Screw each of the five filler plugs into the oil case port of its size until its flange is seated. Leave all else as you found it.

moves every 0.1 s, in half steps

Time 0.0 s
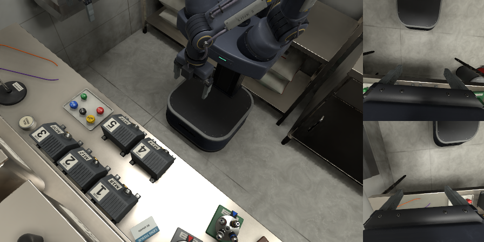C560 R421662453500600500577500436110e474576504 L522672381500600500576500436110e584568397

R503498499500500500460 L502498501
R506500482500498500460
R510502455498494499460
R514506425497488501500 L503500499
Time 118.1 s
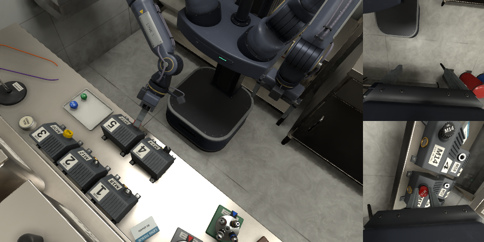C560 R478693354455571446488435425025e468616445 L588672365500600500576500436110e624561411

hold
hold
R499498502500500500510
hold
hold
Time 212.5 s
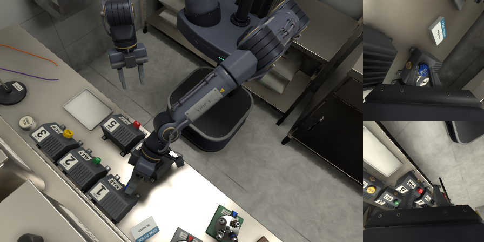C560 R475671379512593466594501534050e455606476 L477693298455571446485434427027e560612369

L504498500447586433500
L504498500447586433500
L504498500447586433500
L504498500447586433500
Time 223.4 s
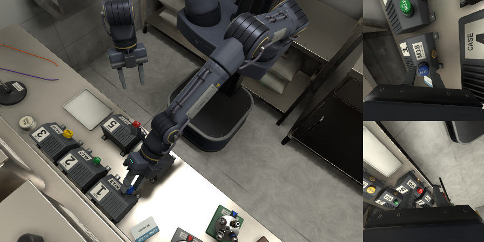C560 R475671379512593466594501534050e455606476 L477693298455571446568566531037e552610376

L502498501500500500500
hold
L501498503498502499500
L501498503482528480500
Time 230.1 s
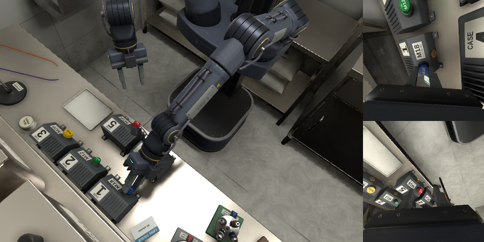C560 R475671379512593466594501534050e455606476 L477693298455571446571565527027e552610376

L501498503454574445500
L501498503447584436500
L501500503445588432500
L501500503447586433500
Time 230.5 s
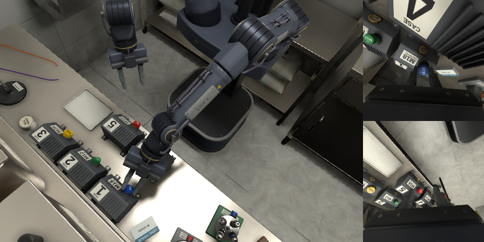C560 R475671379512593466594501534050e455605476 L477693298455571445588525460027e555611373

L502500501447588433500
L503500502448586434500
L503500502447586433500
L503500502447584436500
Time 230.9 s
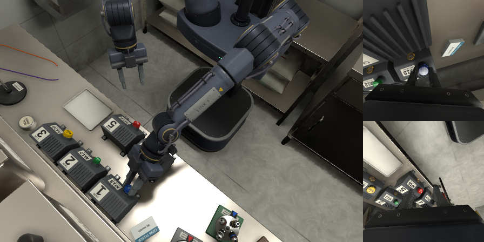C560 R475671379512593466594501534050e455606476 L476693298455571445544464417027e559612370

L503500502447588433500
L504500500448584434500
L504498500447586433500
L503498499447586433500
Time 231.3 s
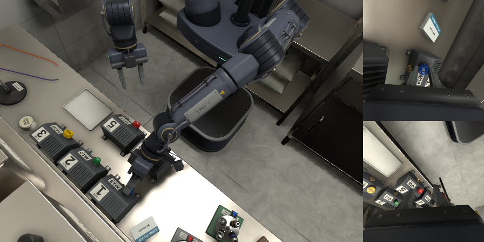C560 R475671379512593466594500534050e455606476 L476693298455571446466430438027e562614367

L503498499447584433500
L503498499447586433500
L504498498447586433500
L504496498446586435500
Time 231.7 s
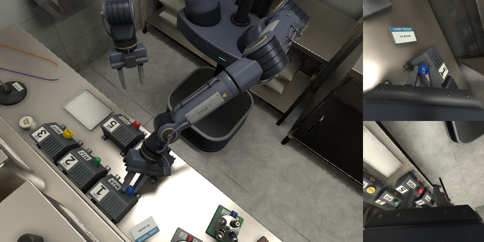C560 R475671379512593466594501534050e455606476 L476693298455571446414449504027e564616364

L504496498444586434500
L501496498444586434500
L501496498446586435500e509518489
L501496498446584435500
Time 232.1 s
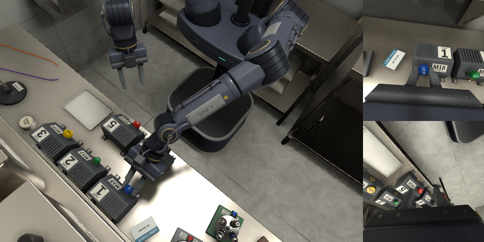C560 R475671379512593466594501534050e455605476 L477693298455571446428506569027e566618363

L501496498454572445500
L500496500475540471500
L500496500492512490500
hold
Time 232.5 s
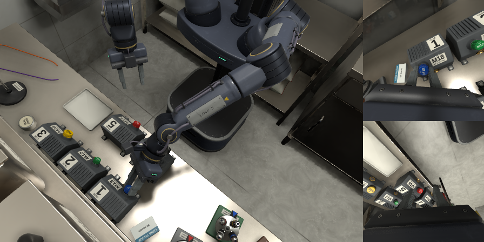C560 R475671379512593466594501534050e455605476 L477693298455571446459538583027e567619362

hold
L500496500501500503510
hold
hold
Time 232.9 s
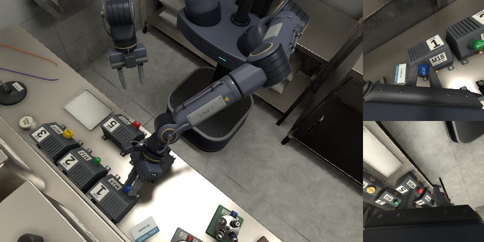C560 R475671379512593466594501534050e455605476 L477693298455571446460538583027e567619362

hold
hold
L501498503500498500500
L501498503508486510500
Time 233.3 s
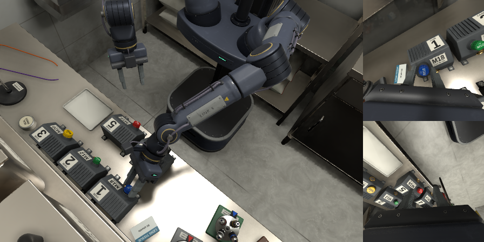C560 R475671379512593466594501534050e455605476 L477693298455571446459537583037e567619362

L501498503528454535500
L502498501546426555500
L501496503553416564500
L502498501553414567500e496502502
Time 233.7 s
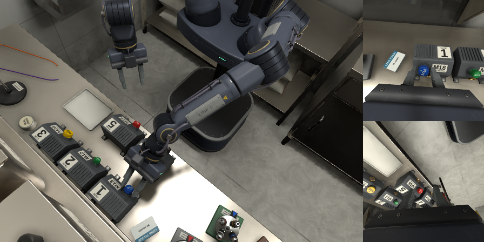C560 R475671379512593466594501534050e455605476 L476693298455571446419494559037e566618363

L502498501553414567500
L503500502556414566500
L501496503554416565500
L501498503554414565500
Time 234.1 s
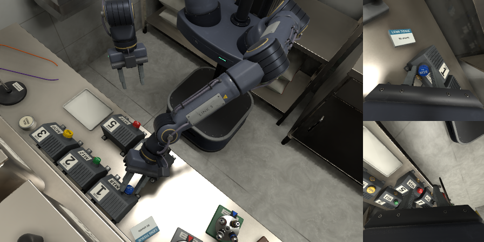C560 R475671379512593466594501534050e455606476 L477693297455571446419442491037e565617364

L501498503554412565500
L503498502554414565500
L502498501555412568500
L502498501554414565500
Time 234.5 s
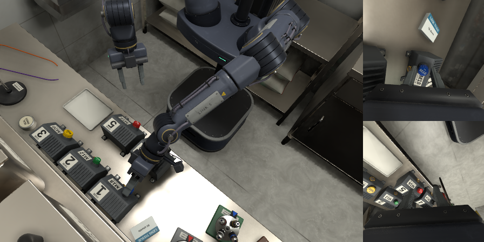C560 R475671379512593466594501534050e455606476 L477693297455571446481433428037e562615367

L501498503553416564500
L503498502554414565500
L503498502553412567500e488498509
L502496501553414567500
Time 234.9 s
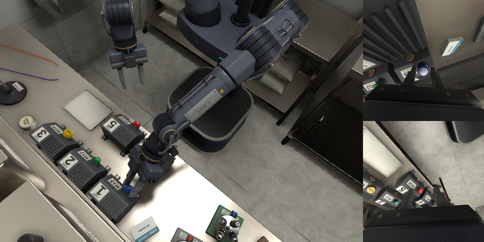C560 R475671379512593466594501534050e455606476 L477693298455571446556475421037e559613369

L501498503554414565500
L501498503556414566500
L501498503555414568500
L502498501553414567500
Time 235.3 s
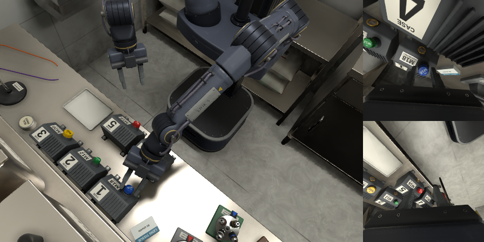C560 R475671379512593466594501534050e455606476 L476693298455571446589536472037e556611372

L502498501554412565500
L502498501546428555463
L503498502526460531500
hold
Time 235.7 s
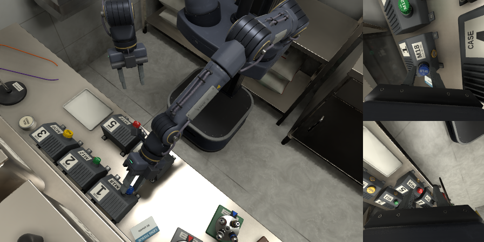C560 R475671379512593466594501534050e455606476 L477693298455571446568566530037e553611375

hold
hold
L500498500500500500500
L500498500492512490500
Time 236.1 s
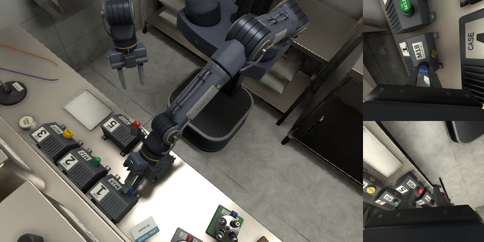C560 R475671379512593466594501534050e455606476 L477693298455571446568566531027e553611375

L500498500471546467500
L500498500454574445500
L500498500444586434500
L502500501445588432500
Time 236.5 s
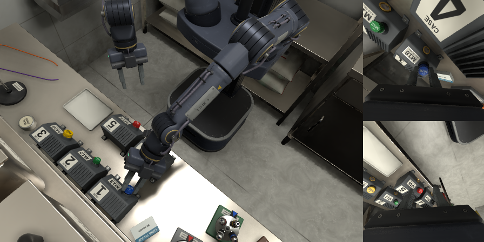C560 R475671379512593466594501534050e455606476 L477693298455571446589539478026e555611373

L502500501446586435500
L502500501444588434500
L502500501447586433500
L502500501447586433500
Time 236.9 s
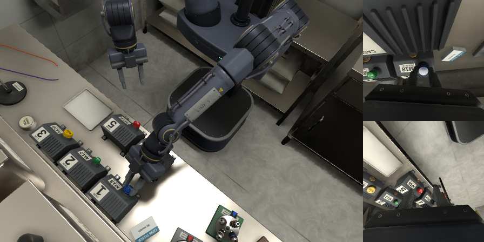C560 R475671379512593466594500534050e455606476 L476693298455571446560479423026e559613370

L502500501446586435500
L502500501446586435500
L503500499446586435500
L503500499447586433500
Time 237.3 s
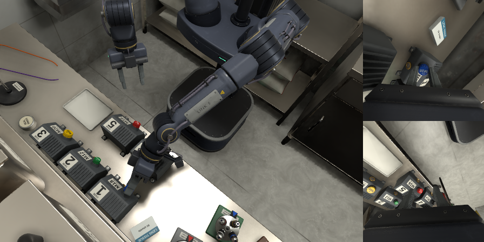C560 R475671379512593466594501534050e455606476 L476693298455571446486434426026e562614367

L503498499445588432500
L503498499445588432500
L503498499446586435500
L501498498446586435500
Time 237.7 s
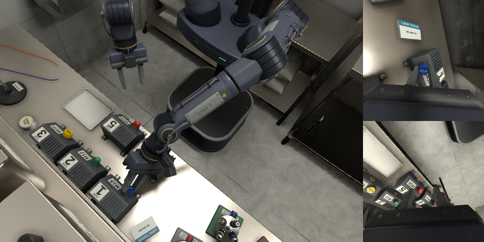C560 R475671379512593466594500534050e455606476 L476693298455571446422439485026e564616365

L501498498445586432500
L501498498446584435500
L501496498446586435500
L501496498446586435500
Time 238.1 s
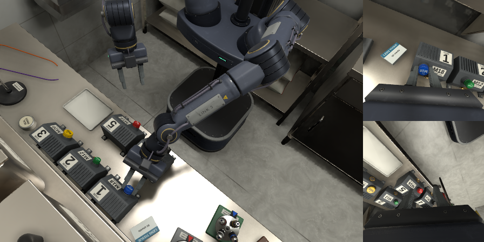C560 R475671379512593466594501534050e455606476 L477693298455571446418490556026e566618363

L501496498446586435500
L501496498452574444500
L500496500473540470500
L500496500492512493500
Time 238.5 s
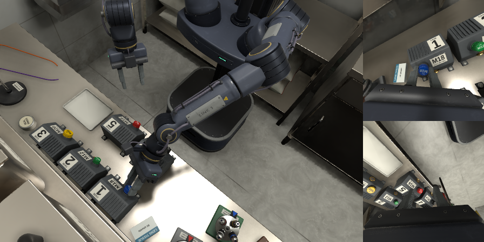C560 R475671379512593466594501534050e455606476 L477693298455571446458537583026e567619362

hold
hold
L500496500499500502510
hold
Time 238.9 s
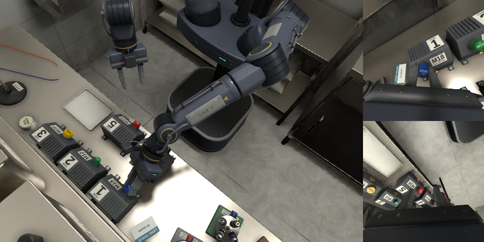C560 R475671379512593466594501534050e455606476 L477693298455571446460538583026e567619362

hold
hold
hold
hold
L501498503510486511500
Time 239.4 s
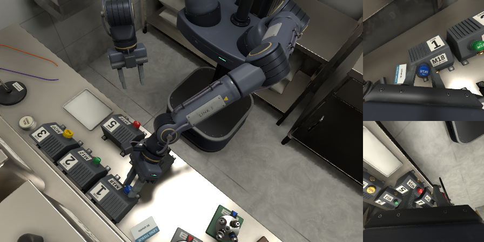C560 R475671379512593466594501534050e455606476 L476693297455571446459538583036e567619362

L501498503531454535500e499508497
L502498501546426555500
L502498501553414564500
L501498503553414567500
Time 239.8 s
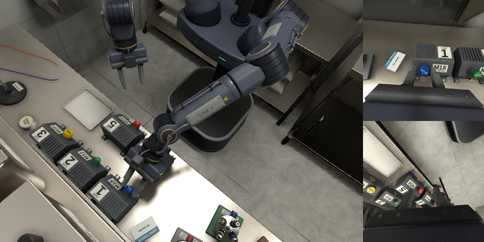C560 R475671379512593466594501534050e455605476 L476693297455571446419494559036e566619363

L502498501553416567500
L503498502554414565500
L502498501556412566500e492500505
L501498503554414565500
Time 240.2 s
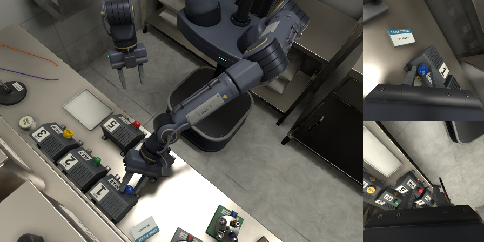C560 R475671379512593466594501534050e455605476 L476693297455571446419442491036e564617364

L503500502555412568500
L501498503554414565500
L501498503556412566500
L502498501556412566500
